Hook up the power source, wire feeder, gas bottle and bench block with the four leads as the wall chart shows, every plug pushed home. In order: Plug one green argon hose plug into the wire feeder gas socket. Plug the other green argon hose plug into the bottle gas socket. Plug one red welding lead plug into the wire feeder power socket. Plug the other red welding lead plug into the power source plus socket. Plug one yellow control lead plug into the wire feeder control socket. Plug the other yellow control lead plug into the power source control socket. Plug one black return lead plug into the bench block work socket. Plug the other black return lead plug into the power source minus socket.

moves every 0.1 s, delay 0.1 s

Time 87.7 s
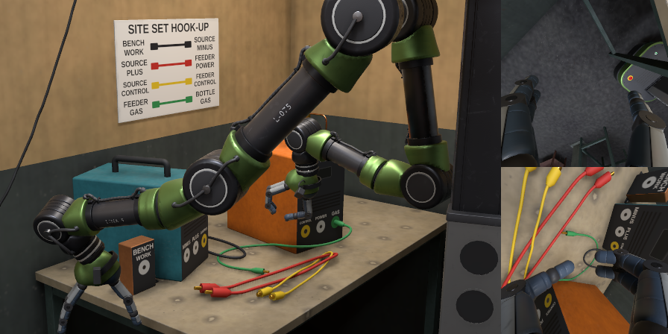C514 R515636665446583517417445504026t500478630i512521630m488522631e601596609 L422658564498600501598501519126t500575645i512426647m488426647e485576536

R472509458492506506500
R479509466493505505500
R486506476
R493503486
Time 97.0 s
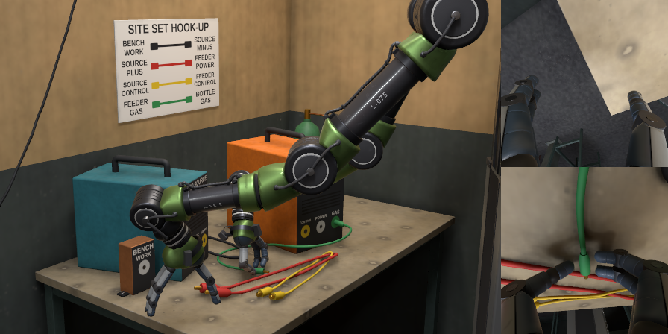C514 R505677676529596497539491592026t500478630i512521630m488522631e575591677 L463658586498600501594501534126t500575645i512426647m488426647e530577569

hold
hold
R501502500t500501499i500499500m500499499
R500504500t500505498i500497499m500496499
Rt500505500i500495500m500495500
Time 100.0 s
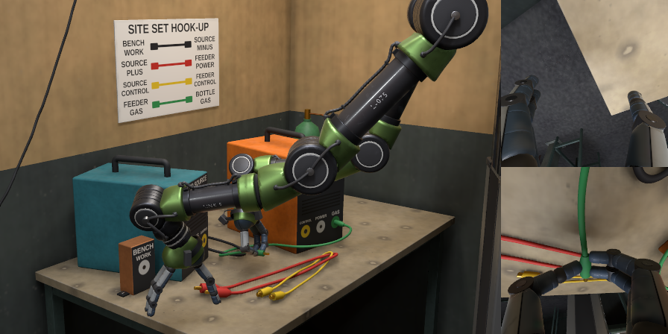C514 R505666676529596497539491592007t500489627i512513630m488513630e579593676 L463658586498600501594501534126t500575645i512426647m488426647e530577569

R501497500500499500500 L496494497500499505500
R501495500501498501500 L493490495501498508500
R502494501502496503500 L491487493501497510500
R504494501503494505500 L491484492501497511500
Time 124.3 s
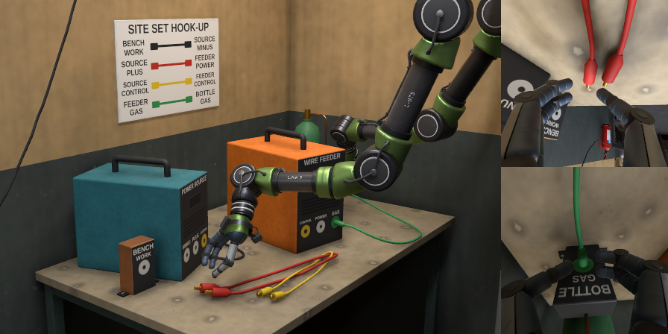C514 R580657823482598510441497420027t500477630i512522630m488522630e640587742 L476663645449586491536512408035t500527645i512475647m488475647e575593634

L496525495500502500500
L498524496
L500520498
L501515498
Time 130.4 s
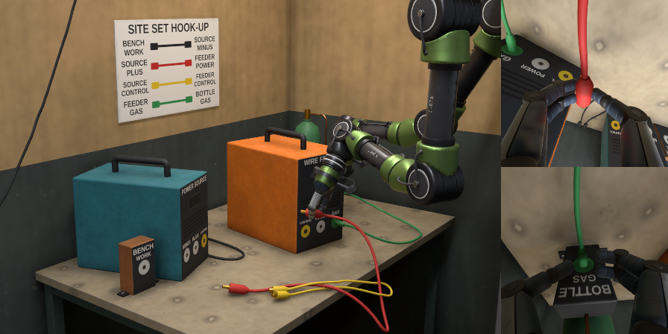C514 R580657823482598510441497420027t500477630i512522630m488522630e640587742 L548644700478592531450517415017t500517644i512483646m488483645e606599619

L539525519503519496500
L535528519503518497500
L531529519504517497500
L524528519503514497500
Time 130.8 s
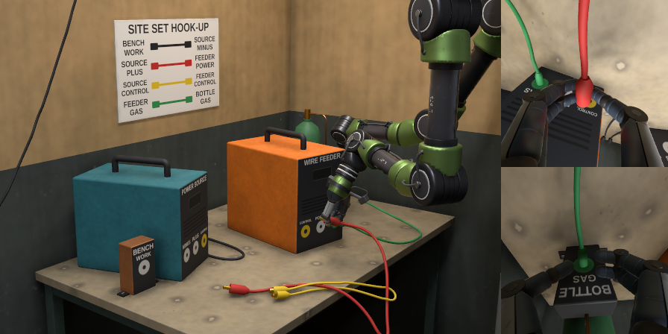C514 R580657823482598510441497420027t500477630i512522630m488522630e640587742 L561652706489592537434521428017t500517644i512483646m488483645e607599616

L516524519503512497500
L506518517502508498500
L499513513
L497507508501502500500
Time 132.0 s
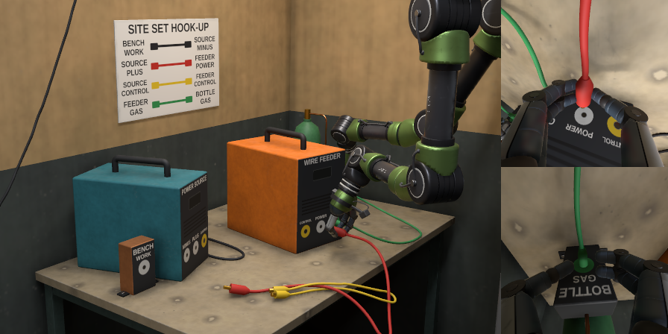C514 R580657823482598510441497420027t500477630i512522630m488522630e640587742 L564662715497591541426525438017t500517644i512483646m488483645e605599621

L488498510501499500500
L490499508
L492499506
L493499506
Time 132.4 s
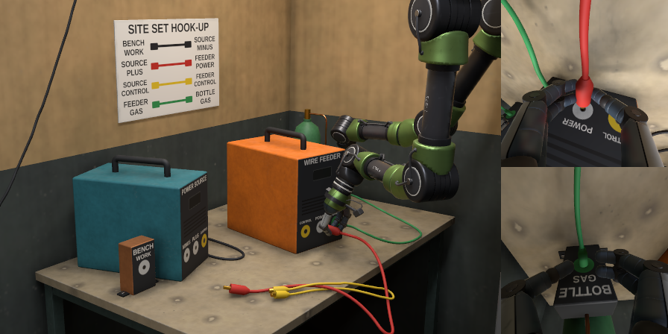C514 R580657823482598510441497420027t500477630i512522630m488522630e640587742 L560662719496591542426526438017t500517644i512483646m488483645e604599625

L494499506
L494499506
L494499506
hold
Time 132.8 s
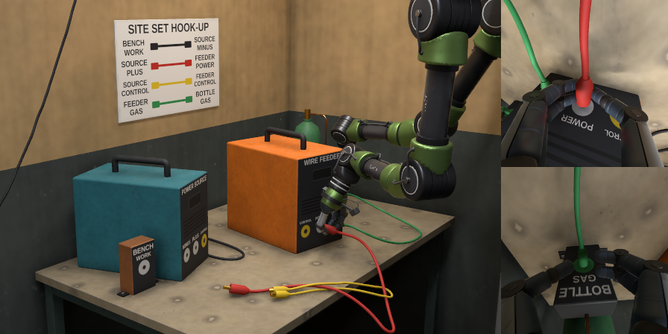C514 R580657823482598510441497420027t500477630i512522630m488522630e640587742 L559662721497591542426526438017t500517644i512483646m488483645e603599627

L497498503
hold
hold
L499499501
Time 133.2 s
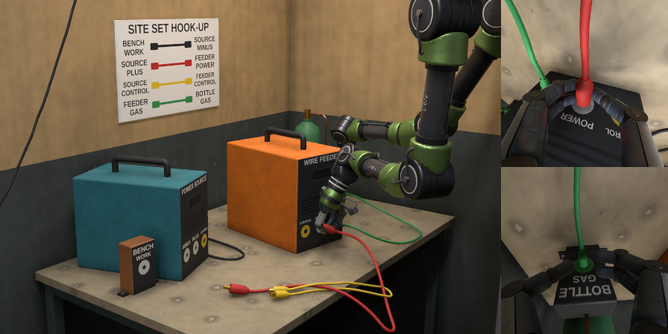C514 R580657823482598510441497420027t500477630i512522630m488522630e640587742 L558662721497591542426526438017t500517644i512483646m488483645e603599628

hold
L498499502
L496499504
L494499507
L492498509t500474488m500524489
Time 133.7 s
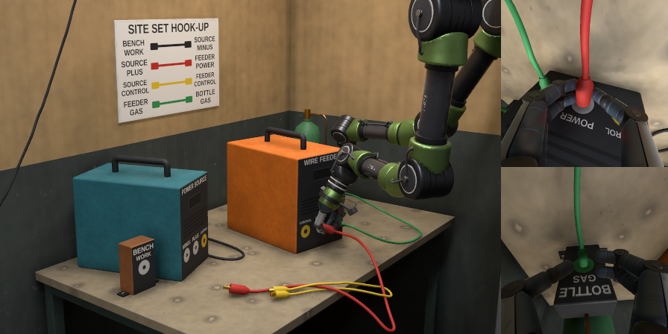C514 R580657823481598510441497420027t500477630i512522630m488522630e640587742 L557662722497591542426526438017t500517644i512483646m488483645e602599629

L491498510
L489498512501499501500
L489498512t500472484i500524489m500521491
L491498510
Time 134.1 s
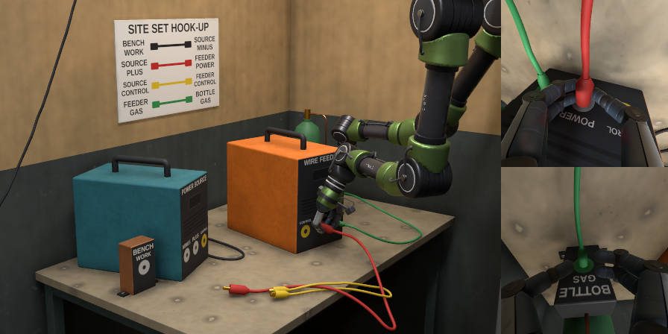C514 R581657823481598510441497420027t500477630i512522630m488522630e640586742 L556662723497591541426526438016t500516644i512483646m488483645e601598631

L494498507
L498498502
L502498498
L504498496
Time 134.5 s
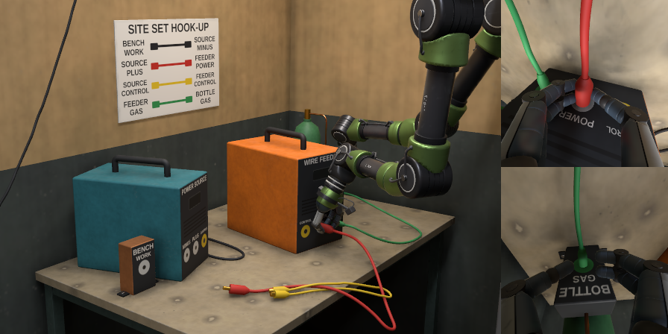C514 R580657823482598510441497420027t500477630i512522630m488522630e640586742 L556662723496591542426526438016t500516644i512483646m488482645e602599630

L505498495
hold
hold
L504498496
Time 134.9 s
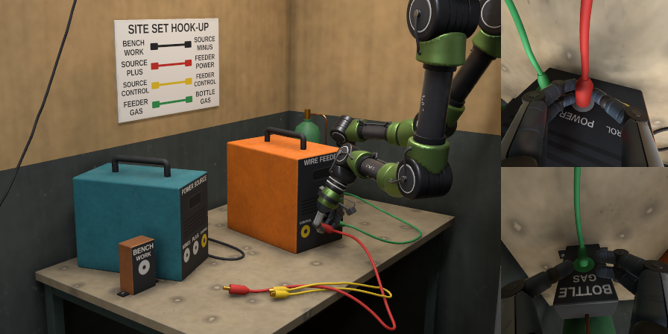C514 R580657823482598510441497420027t500477630i512522630m488522630e640587742 L557662723496590542426526438016t500516644i512483646m488482645e602599629

hold
hold
L501499499
L498499502
L495499505
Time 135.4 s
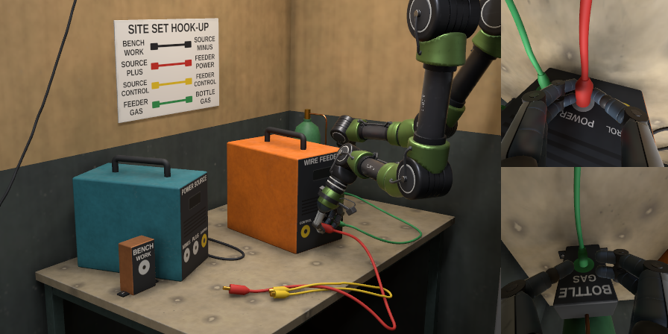C514 R580657823482598510441497420027t500477630i512522630m488522630e640587742 L557662723496591542426526437016t500516644i512483646m488482645e602599629

L493499508
L493498508
L494498507
L496498504
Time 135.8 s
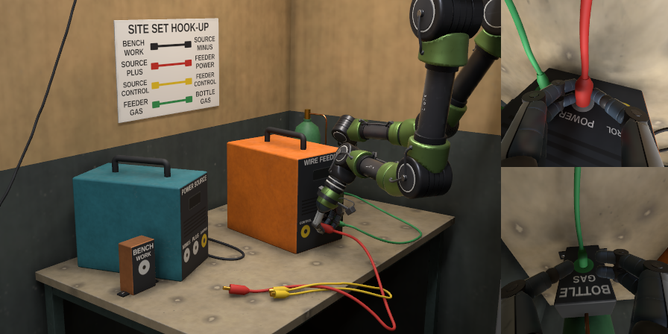C514 R581657822481598510441497420027t500477630i512522630m488522630e640587742 L556662723496591541426526437016t500516643i512483646m488482645e602598631

L499498501
L501498499
L502498498
hold
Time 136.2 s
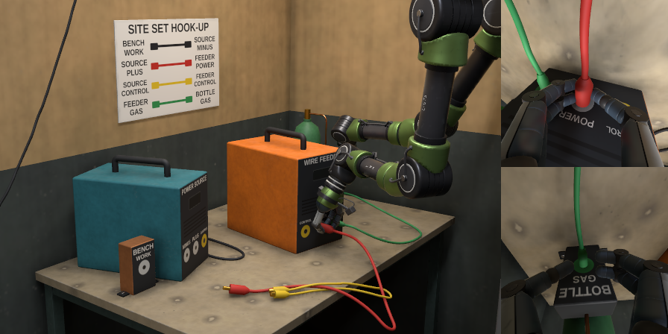C514 R580657823482598510441497420027t500477630i512522630m488522630e640586742 L556662723496591542426526438016t500516643i512483646m488482645e602599630

hold
hold
Lt500486494i500513495m500512496
Lt500499500i500501500m500501500
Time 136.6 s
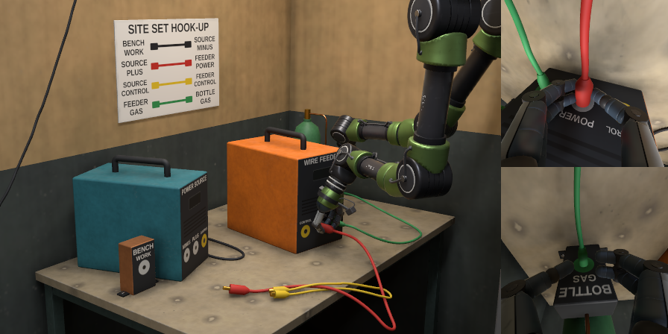C514 R580657823482598510441497420027t500477630i512522630m488522630e640587742 L556662723496591542426526438017t500516643i512483646m488482645e602599630

Lt500501500i500499500m500499500
Lt500502500i500497500m500497500
Lt500503500i500496500m500496500
Lt500505500i500494500m500495500
Lt500506501
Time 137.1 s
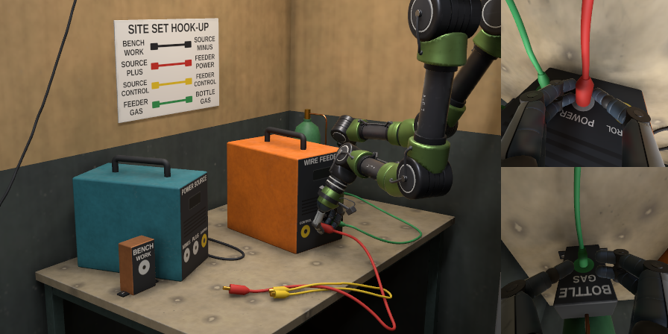C514 R580657823482598510441497420027t500477630i512522630m488522630e640587742 L557661723496591542426526437024t500520644i512479647m488478646e602599630

Lm500498501
Lm500499501
Lm500499501
Lt500501500
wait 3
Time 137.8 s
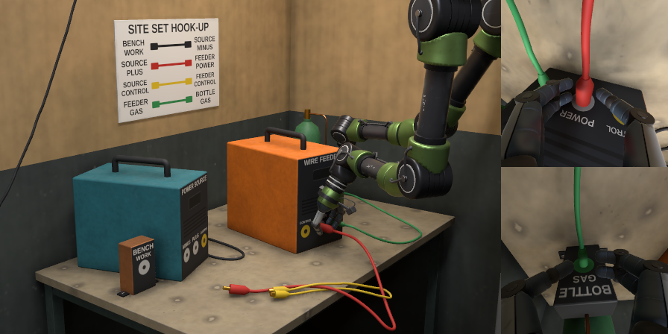C514 R580657823482598510441497420027t500477630i512522630m488522630e640587742 L557661723496591542426526437034t500526645i512475647m488475647e602599630

L501494497
L502484495
L500472488500499500500
L497463479499497500500
L492461469499495501500
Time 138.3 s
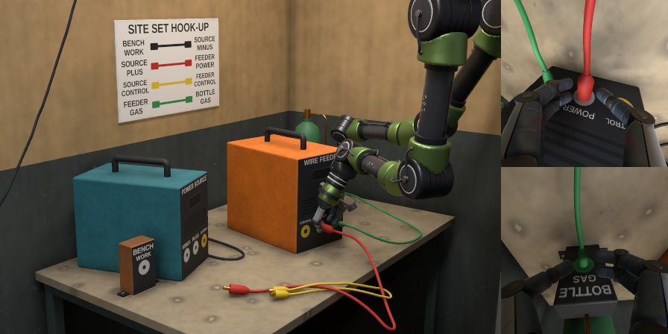C514 R580657823482598510441497420027t500477630i512522630m488522630e640587742 L557656721495591542427526437034t500526645i512475647m488475647e603599627

L486465461499493501500
L479471456499491501500
L474476454498490502500
L470481455498489503500
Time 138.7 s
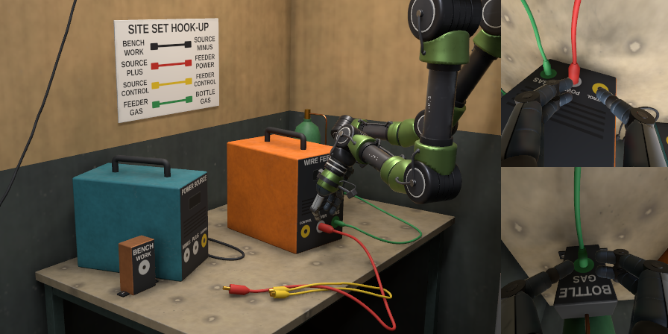C514 R580657823482598510441497420027t500477630i512522630m488522630e640587742 L551644708491591541432524431034t500526645i512475647m488475647e606599620

L466485456498489504500
L464488457499488505500
L462491457499488505500
L462494457498487506500
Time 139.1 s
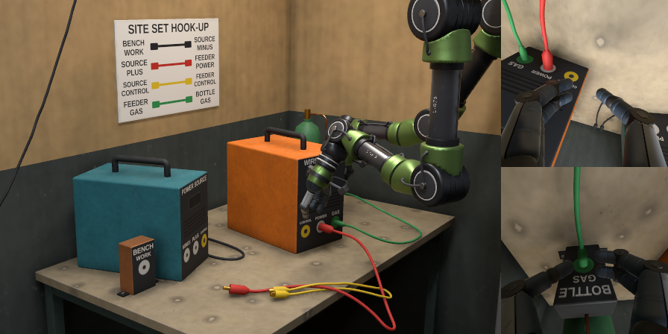C514 R580657823482598510441497420027t500477630i512522630m488522630e640587742 L540640694483591538440521422034t500526645i512475647m488475647e609599616

L461496458498487506500
L462500458498488506500
L462504457498488506500
L464509456498488506500
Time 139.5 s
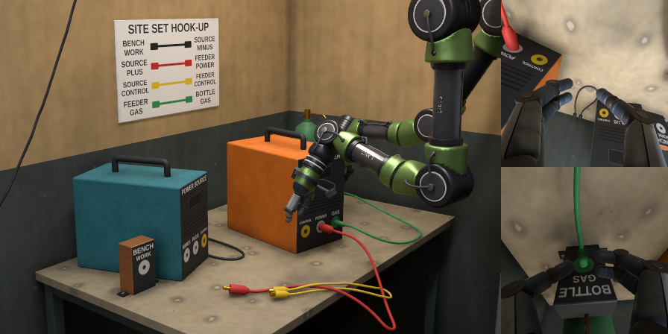C514 R580657823482598510441497420027t500477630i512522630m488522630e640587742 L526639680472590533451516414034t500526645i512475647m488475647e611599616

L465512455498488506500
L466515455498488505500
L467516454498489505500
L467518454499489505500
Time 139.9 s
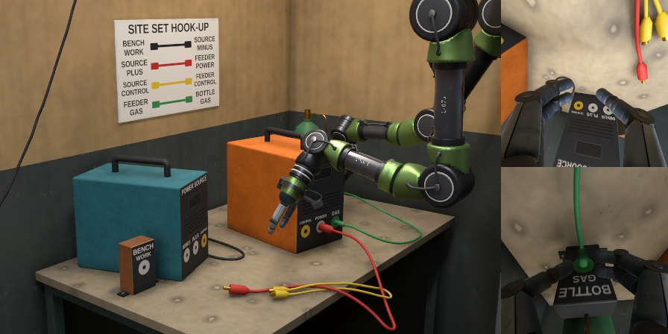C514 R580657823482598510441497420027t500477630i512522630m488522630e640587742 L514643665463589527462512408034t500526645i512475647m488475647e612599617

L468518453500489504500
L470520454501489504500
L472522456501489503500
L477524461501491503500
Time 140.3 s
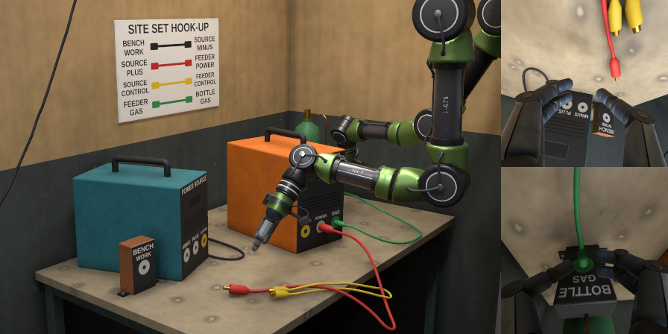C514 R580657823482598510441497420027t500477630i512522630m488522630e640587742 L503649650456587522473511404034t500526645i512475647m488475647e611599619

L482526469501493502500
L489526478501495501500
L494524487
L497517493500498501500
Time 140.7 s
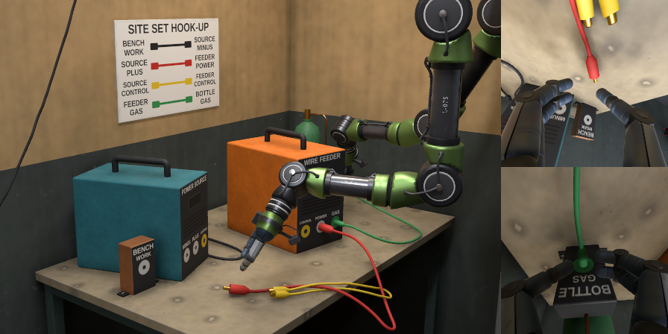C514 R580657823482598510441497420027t500477630i512522630m488522630e640587742 L497658640453586520481512403034t500526645i512475647m488475647e608599621

L500510497
hold
hold
hold
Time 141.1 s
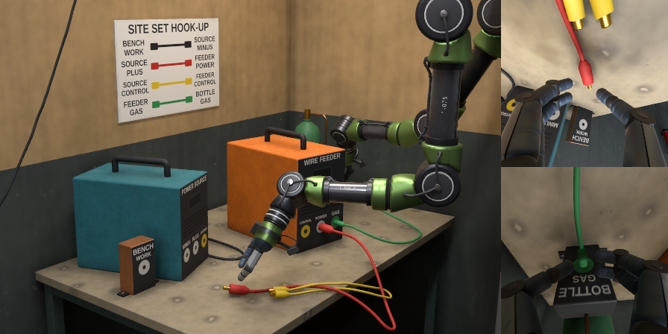C514 R580657823482598510441497420027t500477630i512522630m488522630e640587742 L496661639452586519482512402034t500526645i512475647m488475647e608599621

L499502500500496500500
L497505501500493500500
L495508502500490500500
L495510503500488500500
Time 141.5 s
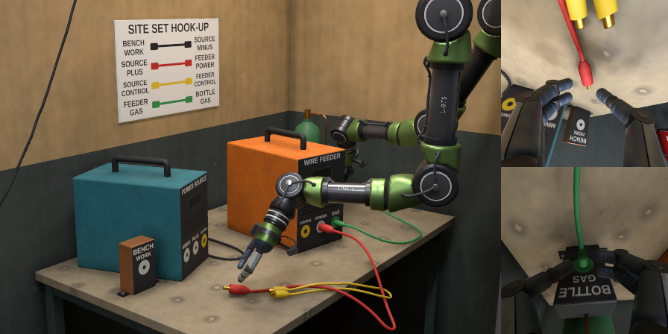C514 R580657823482598510441497420027t500477630i512522630m488522630e640587742 L495663639451586516488512401034t500526645i512475647m488475647e606599621

L494511503500487500500
L495511503500486500500
L495514503500488500500
L496517502500490500500
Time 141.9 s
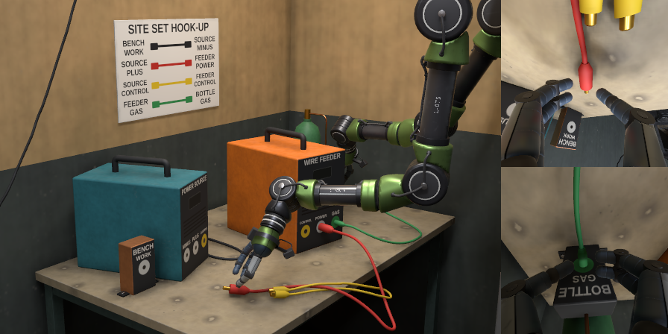C514 R580657823482598510441497420027t500477630i512522630m488522630e640587742 L493667640449586509503512401034t500526645i512475647m488475647e600599623

L498519501
L500519500
L501513500
hold
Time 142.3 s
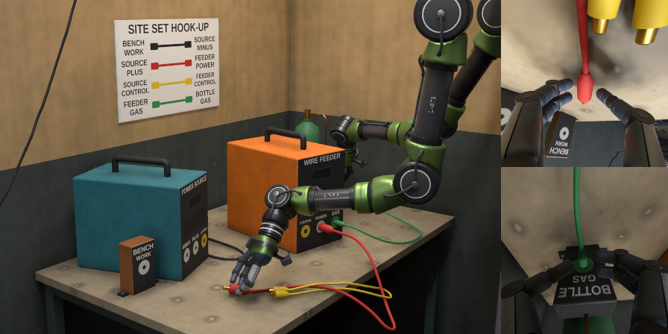C514 R580657823482598510441497420027t500477630i512522630m488522630e640587742 L492673641449586506508512401034t500526645i512475647m488475647e597599625

hold
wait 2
L500501499t500496501i500506500m500505500
L500502499
Lt500496500i500506500m500505500
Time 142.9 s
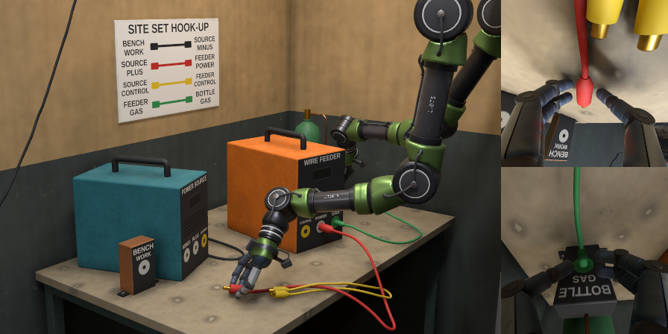C514 R580657823482598510441497420027t500477630i512522630m488522630e640587742 L492674641449586506508512401031t500525645i512477647m488477647e597599625

L501502499t500494500i500506500m500505500
Lt500494500i500506500m500505500
Lt500495500i500507500m500505500
Lt500500499i500507499m500501500
